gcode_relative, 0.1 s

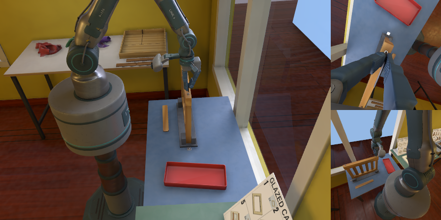R 467 59 382, 1 0 -100, -100 -10 -1, 4. Camera 382 -1001 1119, -2 77 -64, 100 -2 -6

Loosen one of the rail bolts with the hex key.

G91 G1 X0.0 Y0.0 Z0.0 A0.0 B0.0 C0.0 S0.1
